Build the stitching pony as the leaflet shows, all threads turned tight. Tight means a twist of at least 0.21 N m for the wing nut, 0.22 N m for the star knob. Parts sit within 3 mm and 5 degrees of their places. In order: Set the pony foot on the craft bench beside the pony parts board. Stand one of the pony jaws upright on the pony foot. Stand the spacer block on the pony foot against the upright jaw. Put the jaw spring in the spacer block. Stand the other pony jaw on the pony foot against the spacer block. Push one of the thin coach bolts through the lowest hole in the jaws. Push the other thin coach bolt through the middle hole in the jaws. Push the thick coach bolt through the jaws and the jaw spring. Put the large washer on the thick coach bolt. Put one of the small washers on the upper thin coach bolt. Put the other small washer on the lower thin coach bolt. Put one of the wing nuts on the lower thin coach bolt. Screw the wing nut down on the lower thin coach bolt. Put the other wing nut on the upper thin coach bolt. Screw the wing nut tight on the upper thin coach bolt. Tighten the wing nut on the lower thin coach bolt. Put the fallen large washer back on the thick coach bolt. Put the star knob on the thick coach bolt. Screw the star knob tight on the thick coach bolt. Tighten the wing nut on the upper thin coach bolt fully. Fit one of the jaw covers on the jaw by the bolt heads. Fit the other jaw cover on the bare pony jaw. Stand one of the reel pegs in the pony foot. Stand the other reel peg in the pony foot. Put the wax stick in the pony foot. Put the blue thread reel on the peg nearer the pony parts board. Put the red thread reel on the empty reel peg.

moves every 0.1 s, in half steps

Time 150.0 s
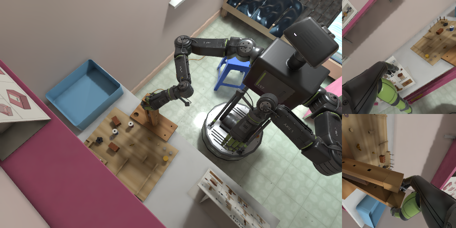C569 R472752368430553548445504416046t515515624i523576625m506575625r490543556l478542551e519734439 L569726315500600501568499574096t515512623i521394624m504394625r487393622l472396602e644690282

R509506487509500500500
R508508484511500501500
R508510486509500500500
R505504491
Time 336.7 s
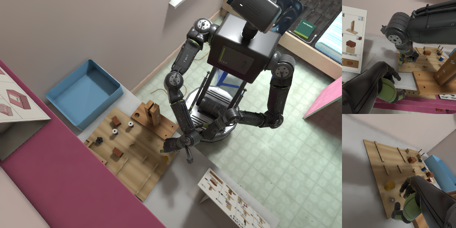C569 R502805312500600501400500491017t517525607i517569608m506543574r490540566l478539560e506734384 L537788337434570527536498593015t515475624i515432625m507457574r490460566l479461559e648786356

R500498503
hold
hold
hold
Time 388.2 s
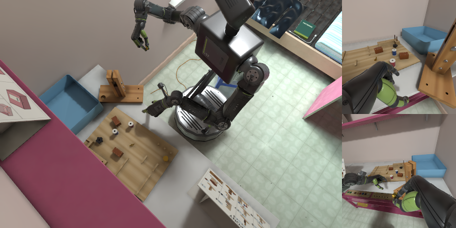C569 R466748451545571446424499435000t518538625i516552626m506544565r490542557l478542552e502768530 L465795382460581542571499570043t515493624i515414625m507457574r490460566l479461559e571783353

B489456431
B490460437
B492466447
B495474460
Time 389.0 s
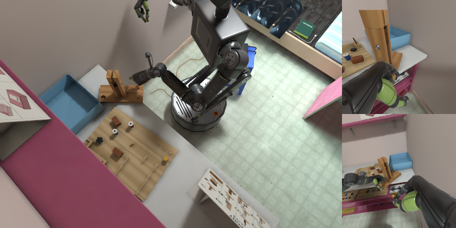C569 R464748497531571437411499454000t518538625i516552626m506544565r490542557l478542552e517767566 L448795429471581550585499552043t515493624i515414625m507457574r490460566l479461559e544783377

L499460460499490492500
L500444452497482490500
L505440446497478486500e468464475
L512446449499474484500e465456467
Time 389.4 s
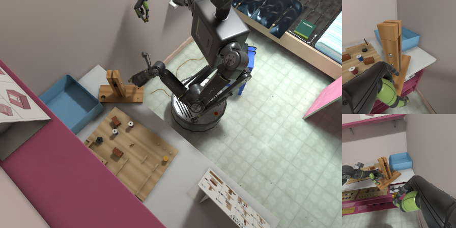C569 R464748497531571437411499455000t518538625i516552626m506544565r490542557l478542552e517768566 L448784419472584546579493561043t515493624i515414625m507457574r490460566l479461559e539778373

L519460460499470486500e468458473
L520480480499468488500e473468488
L516494495499468490500e474474498
L510510505501468492500e475480506
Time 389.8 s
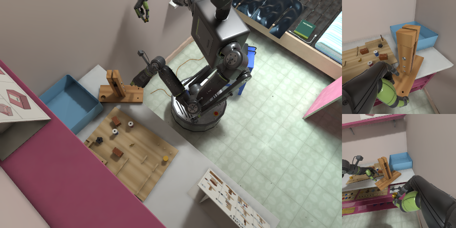C569 R464748497531571437411499455000t518538625i516552626m506544565r490542557l478542552e517768566 L451780414470587539561487578043t515493624i515414625m507457574r490460566l479461559e533771370

L503520506501468494500e477486510
L496530506500466498500e479490516
L486534505500466502500e482500529
L478538502498468504500e487508537
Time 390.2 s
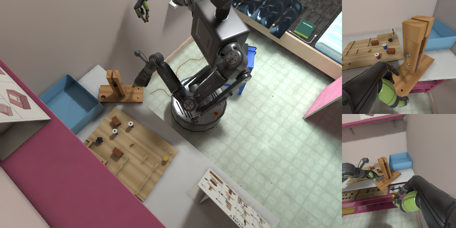C569 R464748497531571437411499455000t518538625i516552626m506544565r490542557l478542552e517768566 L449786415463588530539486591043t515493624i515414625m507457574r490460566l479461559e529769373

L474544500496468506500e488512541
L472546494495468510500e491512539
L473546486493468511500e493512536
L478548476491470513500e497512530
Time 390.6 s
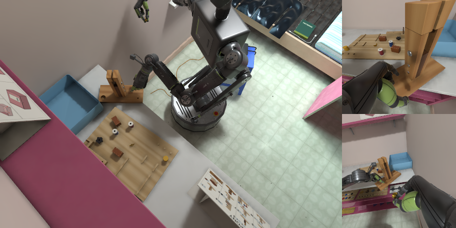C569 R464748497531571437411499455000t518538625i516552626m506544565r490542557l478542552e517768566 L443796413452586516517491598043t515493624i515414625m507457574r490460566l479461559e527771381

L484546471491472513500
L490540471493478511500
L496528476493484507500
L499514484496490504500
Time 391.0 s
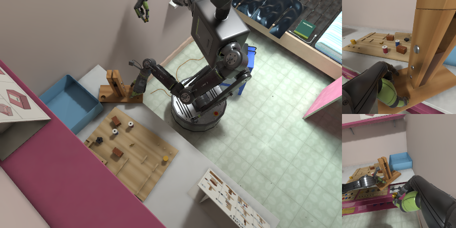C569 R464748497531571437411499455000t518538625i516552626m506544565r490542557l478542552e517768566 L439805407444583502500498600043t515493624i515414625m507457574r490460566l479461559e528774385

L503504494
hold
hold
L482494500
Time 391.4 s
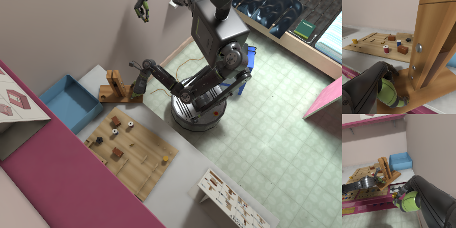C569 R464748497531571437411499455000t518538625i516552626m506544565r490542557l478542552e517768566 L439806406444583501499498600043t515493624i515414625m507457574r490460566l479461559e528774386

L464494501e471472512
L456494502500500502500e461462509
L458494500e463460509
L468496499e473468512
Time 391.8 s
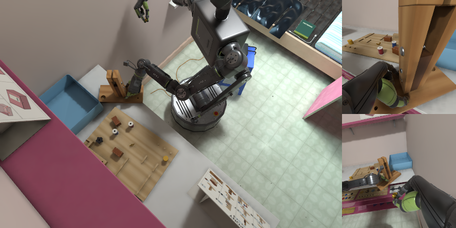C569 R464749497531571437411499455000t518538625i517552626m506544565r490542557l478542552e517768566 L430805407443582500498498600043t515493624i515414625m507457574r490460566l479461559e521767388

L478494498e481476508
L490496499
hold
hold
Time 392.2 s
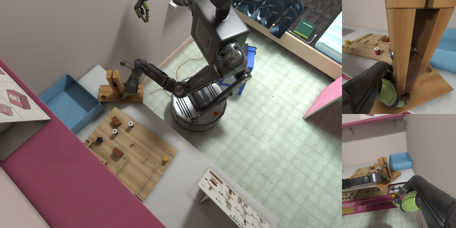C569 R464748497531571437411499455000t518538625i516552626m506544565r490542557l478542552e517768566 L427805407443582501499498600043t515493624i515414625m507457574r490460566l479461559e518764389

hold
Lt500495500i500505500
hold
Lt500495500i500505500
Lt500496500i500505500
Lt500497500i500505500
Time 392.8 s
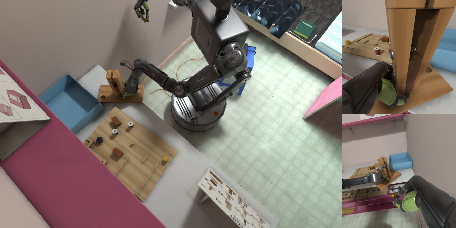C569 R464748497531571437411499455000t518538625i517552626m506544565r490542557l478542552e517768566 L427805407443582501499498600034t515487624i515420625m507457574r490460566l479461559e518764389

Lt500497500i500505500
Lt500497500i500499500
Lt500496500i500499500
Lt500496500
Lt500496500
Lt500494499i500508499
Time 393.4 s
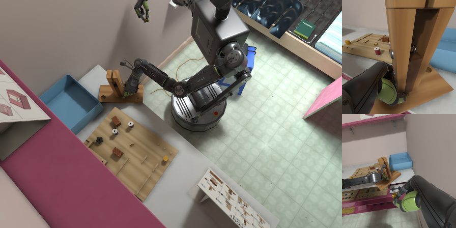C569 R464748497531571437411499455000t518538625i516552626m506544565r490542557l478542552e517768566 L427805407443582501499498600028t515482624i515421625m507457574r490460566l479461559e518764389

Lt501479496i502523496m500500498r500500497l500500498
Lt503466489i504536489m500500497
Lt504462487i505539487m500500497l501500497
Lt504460486i505539486m500500497r500500497
Lt504461486m500500497l501499498
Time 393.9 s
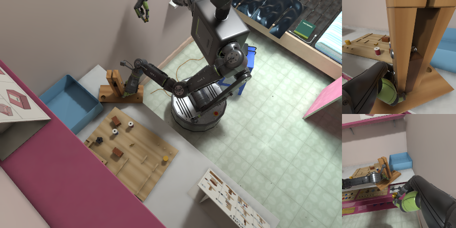C569 R464748497531571437411499455000t518538625i516552626m506544565r490542557l478542552e517768566 L427805407443582501498498600026t517480624i522423626m507457570r490460562l479461556e518764389

Lm500500497r500500497l500500498
Li494539485m500500497r500500497l500500498
hold
Lt506462486i493540485m500500497r500499497l500499498
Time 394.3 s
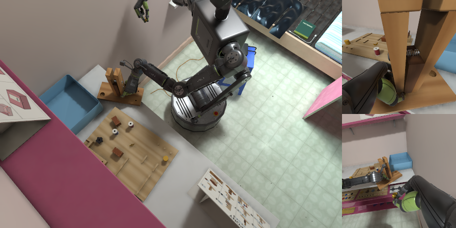C569 R464748497531571437411499455000t518538625i516552626m506544565r490542557l478542552e517768566 L426804407443582501499498600025t511479624i520422626m507457567r490460559l479460554e518764389

L506500495498504500500
L507502493498508500500t512462486i501540486m500499497r500499498l500499498e504496480
L509502489500510500500
L509500487500512500500
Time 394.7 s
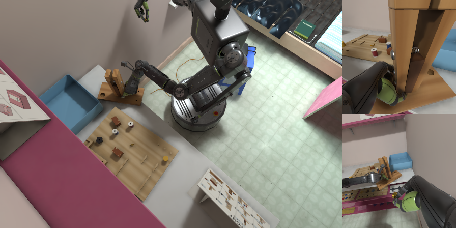C569 R464748497531571437411499455000t518538625i516552626m506544565r490542557l478542552e517768566 L427805406443582505506498600026t515480624i517422625m507456563r490459557l478459552e519764385

L507500485500512498500m500499499r500499499l500499499
L507500485500512498500
L507498483500512500500
L507498483500512500500i504538487r500499499
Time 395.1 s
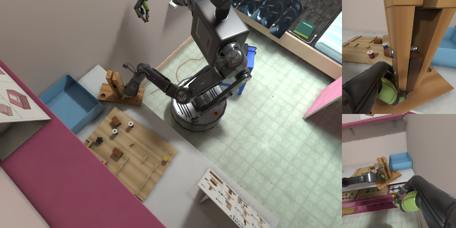C569 R464748497531571437411499455000t518538625i516552626m506544565r490542557l478542552e517768566 L428805404444582511517499599027t519481625i516424625m507455563r490458556l478458551e522764380

L507498483500512500500
L507498485500512500500
L507494487500514502500t499460485i496539485
L509494489500516502500
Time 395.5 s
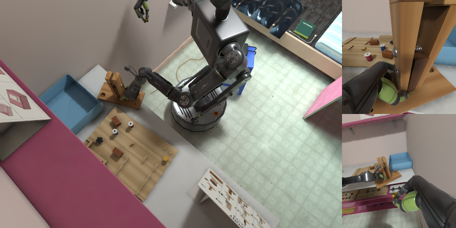C569 R464748497531571437411499455000t518538625i517552626m506544565r490542557l478542552e517768566 L428805401445582516526498597027t521482625i524424626m507455563r490458556l478458551e525765374

L511494487500516502500
L511496485500514500500
L511496483500514500500
L513496483500516500500
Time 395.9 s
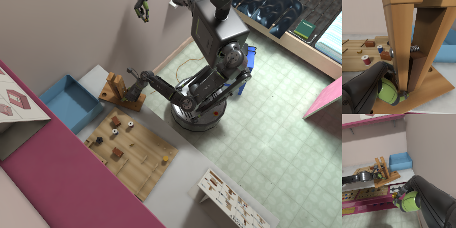C569 R464748497531571437411499455000t518538625i516552626m506544565r490542557l478542552e517768566 L430805398447582522536499593027t521481625i522423626m507455563r490458556l478458551e528764368

L518496479500516500500e521490464
L520496480500516502500e523490462
L522496478500516502500
L524496476500516500500
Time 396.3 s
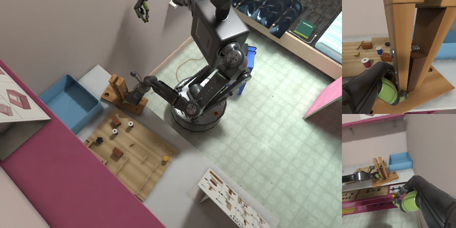C569 R464748497531571437411499455000t518538625i516552626m506544565r490542557l478542552e517768566 L434805394449582527546499589027t521481625i522423626m507455563r490458556l478458551e533763361

L526496474500514500500
L524496474500514500500
L520496482500512500500
hold
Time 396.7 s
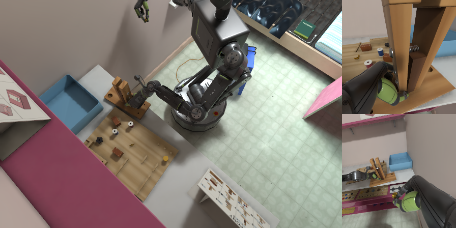C569 R464748497531571437411499455000t518538625i516552626m506544565r490542557l478542552e517768566 L438805390452582531553499585027t521481625i522423626m507455563r490458556l478458551e539762354

hold
hold
Lt502460485
hold
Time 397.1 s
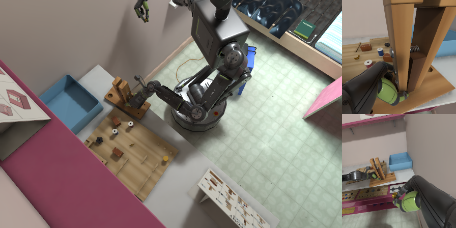C569 R464748497531571437411499455000t518538625i517552626m506544565r490542557l478542552e517768566 L438805390452582531553499585027t521481625i522423626m507455563r490458556l478458551e539762354

L511496493
L524496482
L534496473500504500500
L539496469
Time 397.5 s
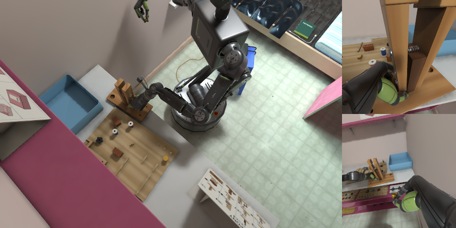C569 R464748497531571437411499455000t518538625i517552626m506544565r490542557l478542552e517768566 L442805386452582532554499584027t521481625i522423626m507455563r490458556l478458551e543762351

L539496469500504502500e537488467
L539496471500504502500
L539496471500504500500
L539496471
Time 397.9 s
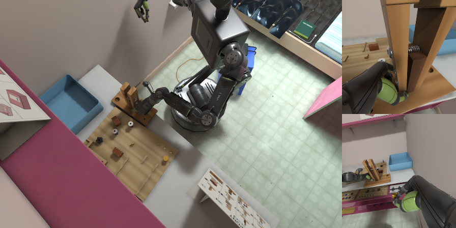C569 R464748497531571437411499455000t518538625i517552626m506544565r490542557l478542552e517768566 L450805380452582533556499583027t521481625i522423626m507455563r490458556l478458551e551760344

L537496471500502500500
L537496471
L539498471500502500500
L539498471
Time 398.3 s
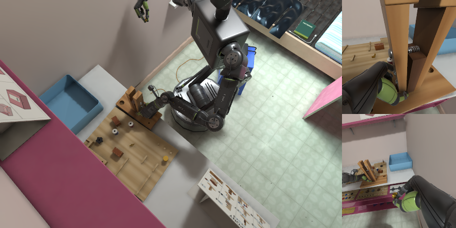C569 R464748497531571437411499455000t518538625i516552626m506544565r490542557l478542552e517768566 L457805374453582533557500582027t520481625i522423626m507455563r490458556l478458551e560758340

L538496473
L539496471e538480481
L539498471e538478481
L539498471
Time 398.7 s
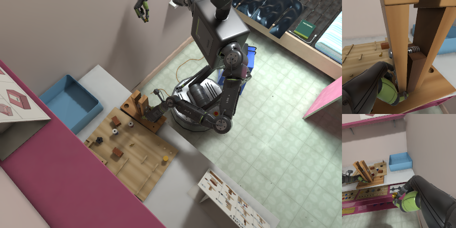C569 R464748497531571437411499455000t518538625i516552626m506544565r490542557l478542552e517768566 L465805368453582533557500582027t520481624i522423626m507455563r490458556l478458551e568754336

L538498473t504460485i498539485
L538496473
L539498471
L539498471
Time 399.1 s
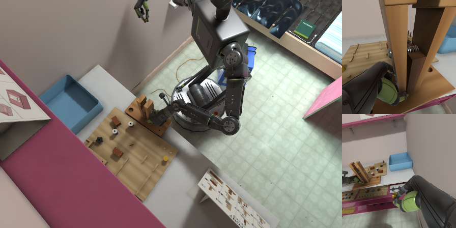C569 R464748497531571437411499455000t518538625i516552626m506544565r490542557l478542552e517768566 L472805363453582533558500582027t521481625i519423626m507455563r490458556l478458551e576751333

L539498471
L537498471
L536498473
L534498475
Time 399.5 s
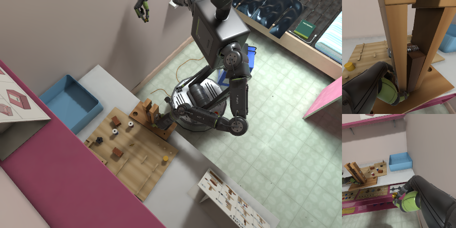C569 R464748497531571437411499455000t518538625i516552626m506544565r490542557l478542552e517768566 L480805357453582533557500582027t521481625i519423625m507455563r490458556l478458551e585747331

L526498480
L513498489
hold
hold
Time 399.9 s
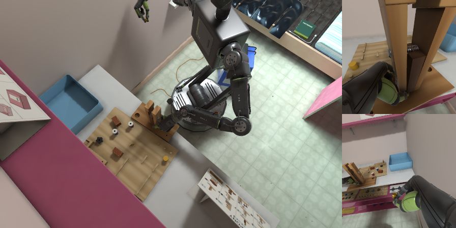C569 R464748497531571437411499455000t518538625i516552626m506544565r490542557l478542552e517768566 L482805355453582533558500582027t521481625i519423625m507455563r490458556l478458551e588745331

R512488477496496496500
R524478450493490493500 Lt501460485i501538486
R527480424491486491500
R520486407489486491500
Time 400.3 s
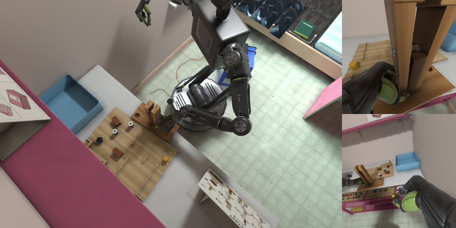C569 R468745485540566436415501448000t518538625i517552626m506544565r490542557l478542552e513765566 L482805355453582533557500582027t522481625i523424626m507455563r490458556l478458551e588745331

R515494399489488491500 Li497539485
R511500399491490491500
R507506398491490491500e438480479
R505510398491490493500e435498458
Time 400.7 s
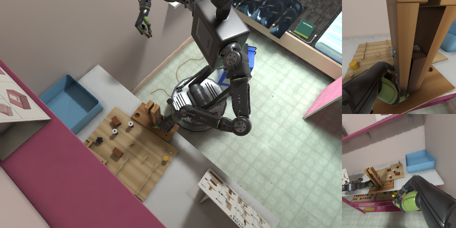C569 R471746463550559436420504440000t518538625i517552626m506544565r490542557l478542552e500759564 L482805355453582533557500582027t521481625i523424626m507455563r490458556l478458551e588745331

R503514398491492493500e437520438
R501516398491492493500e443536421
R501518396491492493500e449542409
R501520398492492495500e460542406
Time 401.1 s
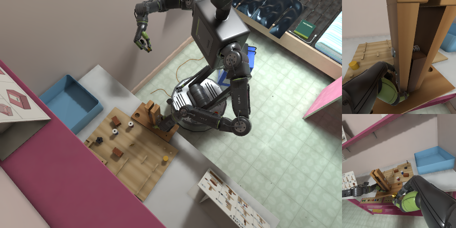C569 R471750441557552437424504435000t518538625i517552626m506544565r490542557l478542552e488765549 L482805355453582533557500582027t521482625i523424626m507455563r490458556l478458551e588745331

R501522398492492495500
R500524400493492493500
R498526400493492493500
R498528400492492495500
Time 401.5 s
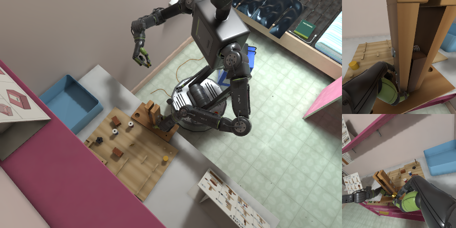C569 R470755419564546438429504429000t518538625i517552626m506544565r490542557l478542552e482773528 L482805355453582533557500582027t521482625i523424626m507455563r490458556l478458551e588745331

R496530401492492495500
R496530401493492493500
R496532401493492493500 Lt502460485i498539485
R494532403493492493500
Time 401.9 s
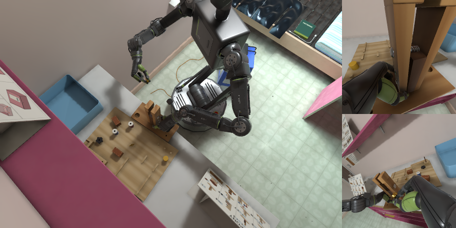C569 R469762398571539441435504424000t518538625i517552626m506544565r490542557l478542552e481776509 L482805355453582533557500582027t520481625i518423625m507455563r490458556l478458551e588745331

R492534405493492493500
R492536403491490493500e499486414 Li504538487
R490540405491490493500e499478412
R486540408491490493500
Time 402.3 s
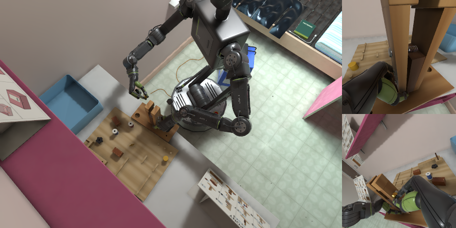C569 R467770377577531444441503419000t518538625i517552626m506544565r490542557l478542552e481774490 L482805355453582533558500582027t520481624i518423625m507455563r490458556l478458551e588745331

R486534425493492493500
R490524447493494493500
R494514473496496498500e499478464 L502496502500500500500
hold
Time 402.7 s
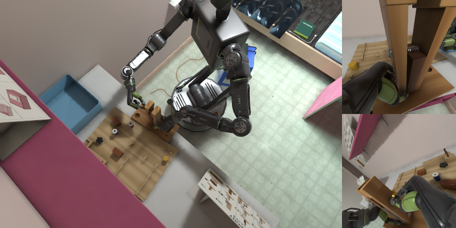C569 R465775367581526447445501417000t518538625i517552626m506544565r490542557l478542552e482769475 L482805354453581534558500582027t520481624i518423626m507455563r490458556l478458551e588745331

hold
hold
Lt502460485i502539486
hold
R502498504
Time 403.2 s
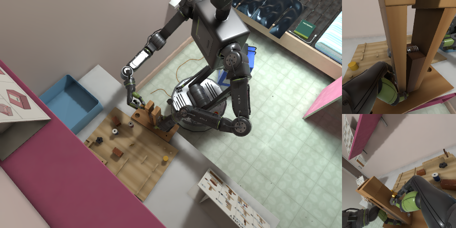C569 R465775367580526447445501417000t518538625i517552626m506544565r490542557l478542552e482768475 L482804355453581534558500581027t519481624i516423625m507455563r490458556l478458551e588745331

R501498506
hold
R502496504
Lt502461486i505538487
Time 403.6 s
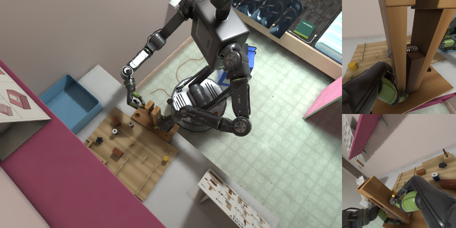C569 R465775368580526447445501417000t518538625i517552626m506544565r490542557l478542552e482769476 L482804355453581534558500581027t519481624i515423625m507455563r490458556l478458551e588745331

hold
R504498500
R510500497
R514502495
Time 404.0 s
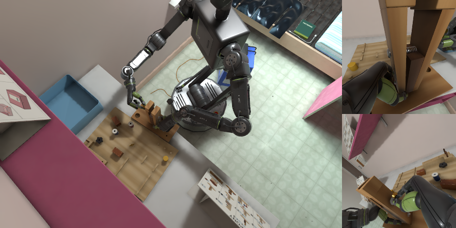C569 R465776367580526447445501417000t518538625i517552626m506544565r490542557l478542552e482769476 L482804355453581534558500581027t518481624i514423625m507455563r490458556l478458551e588745331

R515500493
R512498495e498496500
R510496497e494494503 Lt502461486
R506496499e494494501
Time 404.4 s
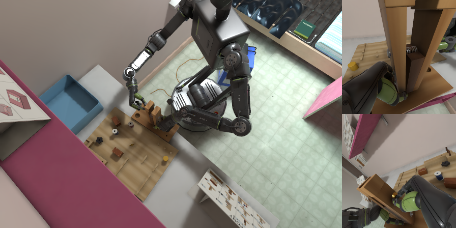C569 R468776366580526447445501417000t518538625i517552626m506544565r490542557l478542552e482769476 L482804355453581534558500581027t518481624i515423625m507455563r490458556l478458551e588745331

R506498501
R504498500
hold
Lt501461486
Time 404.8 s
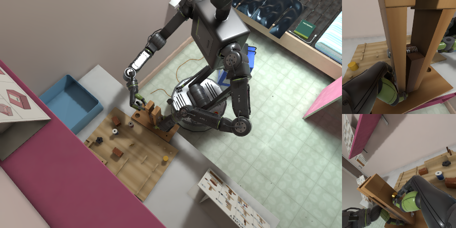C569 R468776365580526447445501417000t518538625i517552626m506544565r490542557l478542552e482769476 L482804355453581534558500581027t518481624i515423625m507455563r490458556l478458551e588745331

hold
hold
hold
R502496502
R502494502
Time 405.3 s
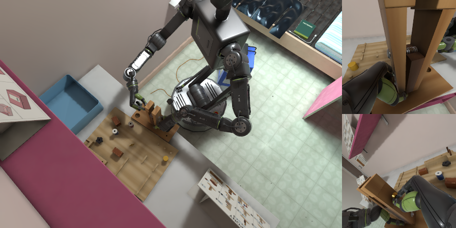C569 R468776365580526447445501417000t518538625i517552626m506544565r490542557l478542552e482769476 L482804355452581534558500581027t517481624i515423625m507455563r490458556l478458551e588745331

R502492502 Lt500461486i505539486
hold
R502496502
hold
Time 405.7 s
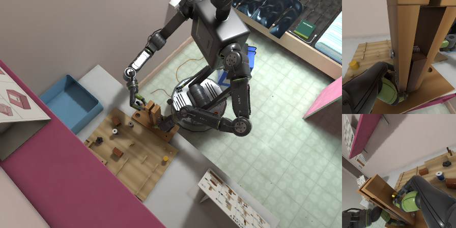C569 R469775365580527447445501417000t518538625i517552626m506544565r490542557l478542552e482768476 L482805354453581533557499582026t518481624i525424626m507455563r490458556l478458551e588745331

R502496504
hold
Lt501461486i495538486
Lt500471492i494531490
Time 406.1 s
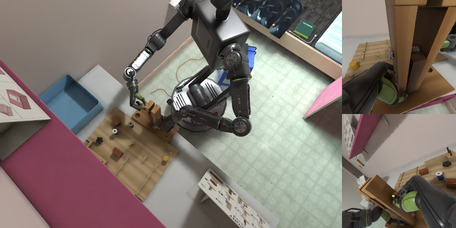C569 R469775365580526447445501417000t518538625i517552626m506544565r490542557l478542552e481768476 L482805355453581534557499582026t517481624i523424626m507455563r490458556l478458551e588745331

L502498500t501492499i500509499
Lt505502500i508500500
Lt504503500i507497501
Lt501505499i503495500m500500501
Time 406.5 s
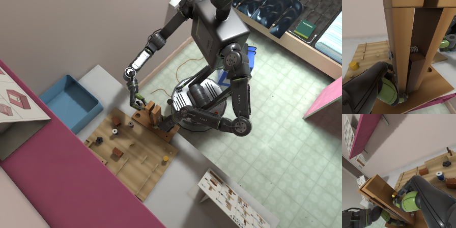C569 R469775365580527447445501417000t518538625i517552626m506544565r490542557l478542552e481768476 L482805354453581534558500582031t517484624i524422626m507455563r490458556l478458551e588745331

Lt499513499i498487500m500501505r500502503l500501501
Lt498511500i495489500m500502507r500502506l501502505
Lt498506500i494495499m500502508r500501505l500502504
L504496500t498500500i494502499m500500506r500500503l501501506
